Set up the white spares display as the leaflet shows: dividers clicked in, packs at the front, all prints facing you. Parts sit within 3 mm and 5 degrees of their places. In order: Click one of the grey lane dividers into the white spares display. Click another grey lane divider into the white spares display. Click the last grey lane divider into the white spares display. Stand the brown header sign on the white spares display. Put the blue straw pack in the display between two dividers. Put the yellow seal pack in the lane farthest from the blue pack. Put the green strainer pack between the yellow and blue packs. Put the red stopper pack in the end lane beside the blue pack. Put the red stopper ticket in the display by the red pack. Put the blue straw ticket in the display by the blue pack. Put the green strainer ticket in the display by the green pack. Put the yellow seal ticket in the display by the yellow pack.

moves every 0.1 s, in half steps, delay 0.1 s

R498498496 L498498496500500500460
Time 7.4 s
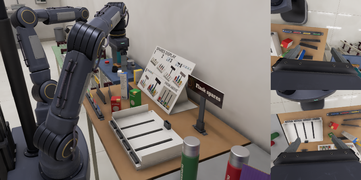C526 R480589492500600500461500592110e463542416 L426601578500600500461500592110e375539519

R498500486 L502508495500498500460
R496502469 L507526492500492500460
R495502443 L514542491500478500500
R494504417501500497500 L516552492500458500500
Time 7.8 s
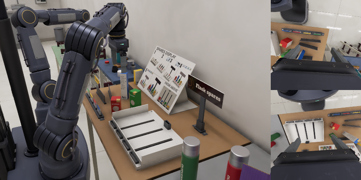C526 R480590488500600500461500592110e462541413 L427605578500600500456500590104e375539519

R493506395503500496500 L518558492502444499460
R493506386502500495500 L518556492502436499460
R493506382502500495500 L518554492500434500460
R493508382502500495500 L518556492500434500468
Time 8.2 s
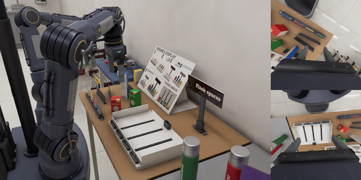C526 R479591469503600501461500592110e454539393 L430616577500600500427500568054e378540522

R492508380503500492500 L518556492502432499500
R492508380503500492500 L518554492502432499500
R492508380501500493500 L517554490500432500500
R494508384502500495500 L518556492500432500500
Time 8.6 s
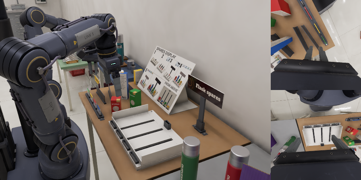C526 R477593440509600504461499592110e436542372 L435630575499600500402499519022e382540526

R493508382502500495500 L520558491502432499500
R493508382501500493500 L520558491501436497500
R493508382501500493500 L518558492499450498500
R493506382501502493500e427560453 L516558492500468500500
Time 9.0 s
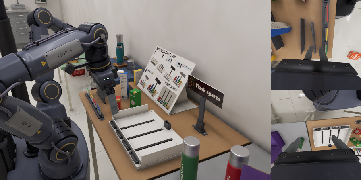C526 R476595414514599507460499592110e416551357 L440643573500600500404500471022e388542531

R493506382501502493500e436562457 L511544495500484500500
R495508381501500493500 L505524497
R495506390 L500508500
R494504403499500498500
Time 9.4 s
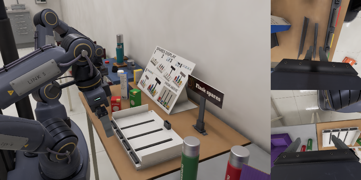C526 R474598389518598509461499592110e401565348 L442651572500600500408500460022e393544536

R497504422
R499502452
R500498476 L500500500
R500498491
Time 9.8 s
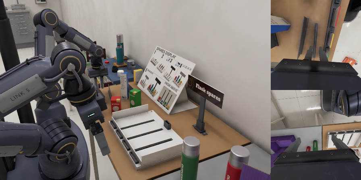C526 R473599375519598509461499592110e395572345 L441652572500600500408500460022e393544536

hold
hold
L500500500
L501504502502498499500
L504508505
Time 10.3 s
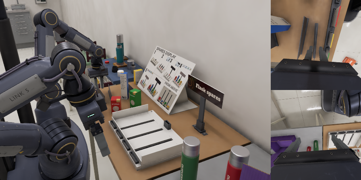C526 R473598374519598508461500592110e395572345 L442652572500600500408500460022e393544536

L504518503500498500500
L501526502
L498534501
L497542499
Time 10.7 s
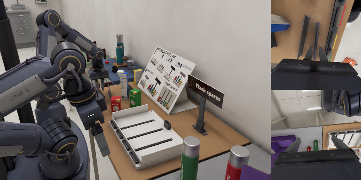C526 R473598374519598508461500592110e395572345 L442656573500600500409500459022e395545538

L500538500
L500530500
L500518500
L500508500
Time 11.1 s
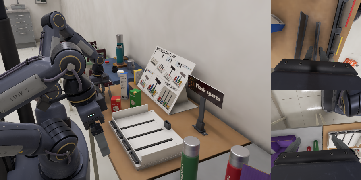C526 R473598374519598508461500592110e395572345 L442664573500600500409500459022e399547541

hold
hold
L499500498500500500478
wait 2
L498498501
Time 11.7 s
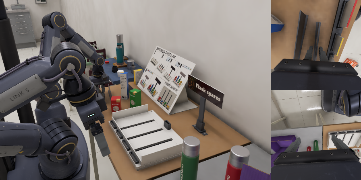C526 R473598374519598508461500592110e395572345 L442665573500600500409500459022e400548542

hold
hold
hold
hold
L501484497
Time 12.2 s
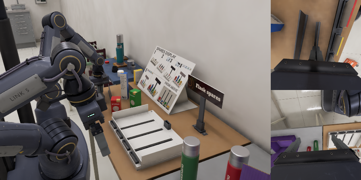C526 R473598374519598508461500592110e395572345 L442665573500600500409500459002e400548542

L502466490
L510454469500504500500
L519450442500512500500
L526444419500524500500
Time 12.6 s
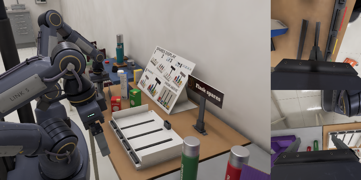C526 R473598375519598508461500592110e395572345 L444657568500600500408500461002e397545538

L530442404501536502500
L533444401501548502500
L538446398500556500500
L544458402500556500500
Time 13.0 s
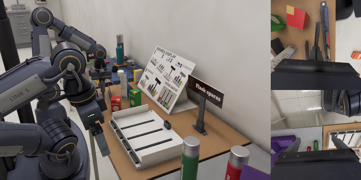C526 R473598374519598508461500592110e395572345 L451645548500600502400500490002e390541530

L554468399500558500500
L564482406500556500500
L574488408500556500500
L579490410500558500500
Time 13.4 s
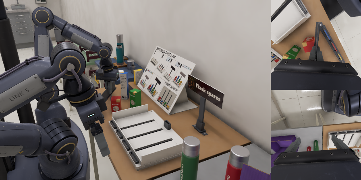C526 R473598374519598508461500592110e395572345 L461639529500600502404500528002e394541529

L582490411499558498500e582516510
L582490415499556498500
L583494417499556498500
L581508418501554497500
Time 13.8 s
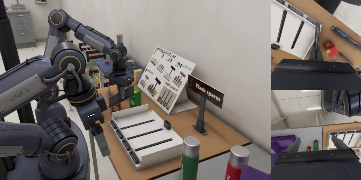C526 R474598374519598508461500592110e395572345 L481637507501600502428500570002e412544531

L578528421501552497500
L562558440499540498500
L542578458499526498500
L519578480499514498500
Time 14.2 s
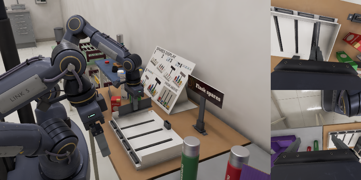C526 R474599374519598508461500592110e395572345 L496646492502600502456499590002e433552527

L506564495499506498500
L499540503
L498518501
Le503506505
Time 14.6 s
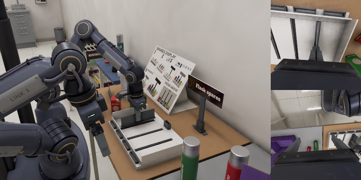C526 R474598374519598508461500592110e395572345 L499658490503600501460500592002e441557526

hold
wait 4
L496498502
hold
L496498502
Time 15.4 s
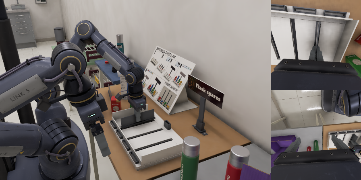C526 R474599374519598508461500592110e395572345 L498658490503600501460500592002e442558527

hold
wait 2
L499502503
L499508503
L496508502500502500500
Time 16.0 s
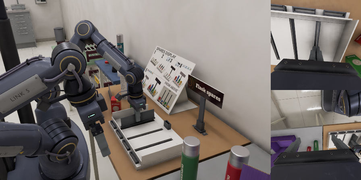C526 R474598374519598508461500592110e395572345 L498658490503600501460500592002e441558527

L493506499
L493506499
L496506500499500503500
L498506501498500505500
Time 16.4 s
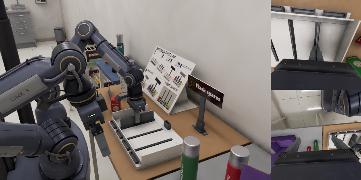C526 R474599374519598508461500592110e395572345 L498660490503600501461500592002e442558527

L501506502
L501508502
L498510501500500500500
L498512501
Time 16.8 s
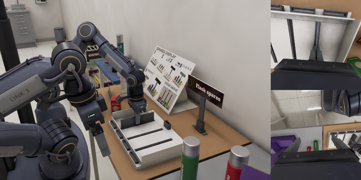C526 R474598374519598508461500592110e395572345 L498662490501600500461500592002e444559527

L498518501
L498522501
L499526503
L499530503500500500500
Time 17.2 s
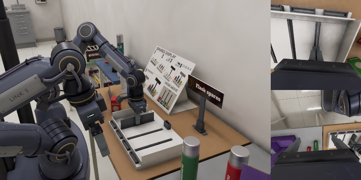C526 R473598374519598508461500592110e395572345 L498662490501600500461500592002e444560527

L501500502
hold
hold
hold
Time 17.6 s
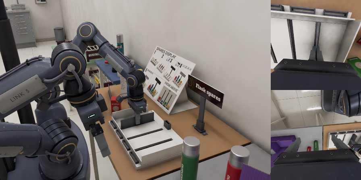C526 R474599374519598508461500592110e395572345 L498662490500600500461500592002e444560527

hold
hold
L498498501
L498494501
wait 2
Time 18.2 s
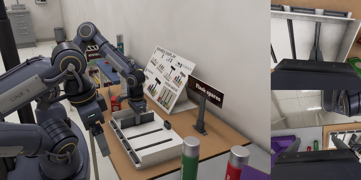C526 R474598374519598508461500592110e395572345 L498662490500600500461500592002e444559527

L498498501
hold
hold
hold
L498498501500500500516
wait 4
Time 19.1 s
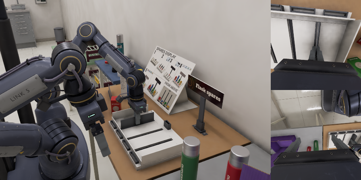C526 R474598374519598508461500592110e395572345 L498662490500600500461500592003e444559527

hold
hold
L498484501
L498464501
L497444504
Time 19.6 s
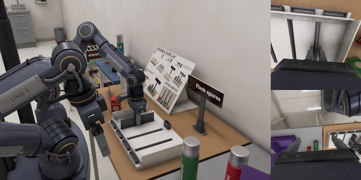C526 R474599374519598508461500592110e395572345 L498660490500600500461500592018e443559527

L494434507
L482438524500496500500
L465448547500492500504
L448464573500478500500
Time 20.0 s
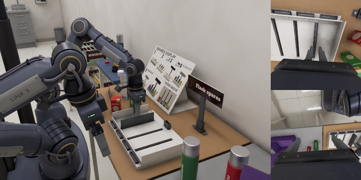C526 R474599374519598508461500592110e395572345 L496648492501600500460500592018e436554528

L437476587500464500500
L433486593498452501500
L434492599499444503500
L438498598501442502500
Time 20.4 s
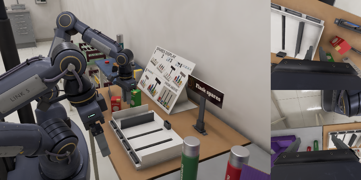C526 R474599374519598508461500592110e395572345 L486642508501600500443500582022e418547533

L438500600500442500500
L439502601500442500500
L441504601500442500500
L445506599501442502500
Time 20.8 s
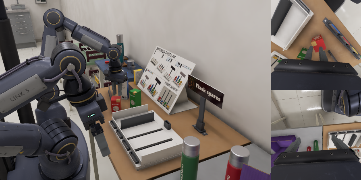C526 R473598374519598508461500592110e395572345 L471642532501600500410501544022e403544533

L446508601501442502500
L448510602500444500500
L454512604500448500500
L471516598502458499500
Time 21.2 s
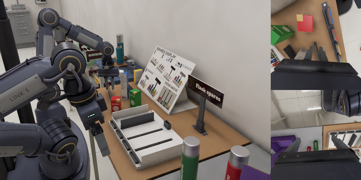C526 R473598374519598508461500592110e395572345 L459644554500600499400500502022e396543534

L493522583503474501500e520518533
L505524562501488502500
L508524540500494500500
L508518521
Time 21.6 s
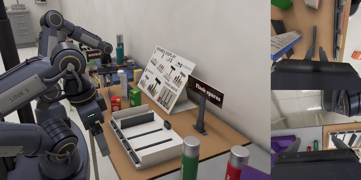C526 R473598374519598508461500592110e395572345 L456648572500600499402500480022e399547540

L503510507
L500504500
hold
hold
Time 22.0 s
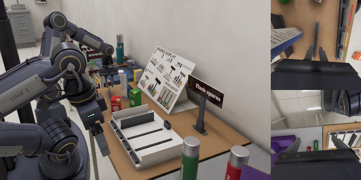C526 R473598374519598508461500592110e395572345 L457651575500600500402500479022e401548542

hold
hold
hold
L501500497
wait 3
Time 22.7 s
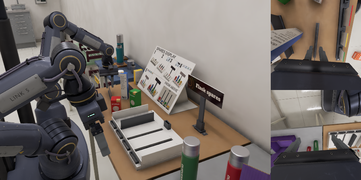C526 R473598374519598508461500592110e395572345 L457651575500600500402500479022e402548542

L500516500
L500534500
L500544500
L499544498
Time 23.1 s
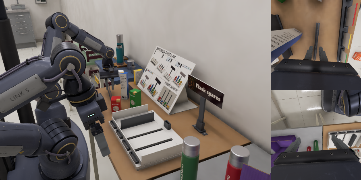C526 R473598374519598508461500592110e395572345 L457656575500600500402500479022e403549543

L497538499
L498530501
L500518500500502500500
L499508498
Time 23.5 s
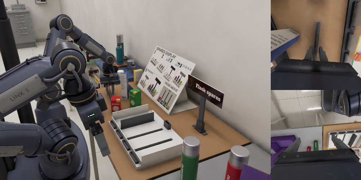C526 R473598374519598508461500592110e395572345 L457664575500600500402500479022e407552546

hold
hold
L500498500500500500478
hold
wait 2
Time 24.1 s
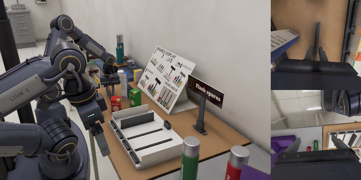C526 R473598374519598508461500592110e395572345 L457665574500600500402500480022e408552546

hold
hold
hold
hold
L497484499
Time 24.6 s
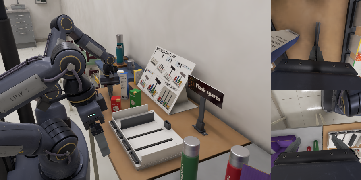C526 R473598374519598508461500592110e395572345 L457665574500600500402500480002e408552546

L495466494
L484450475500502500500
L468442451500508500500
L454440431502518499500
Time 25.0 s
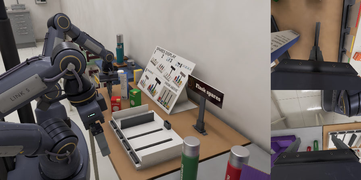C526 R474598375519598508461500592110e395572345 L456660573500600500402500480002e404549543

L448442418501528502500
L462450410501536502500
L482454400500542500500
L509464396500544500500
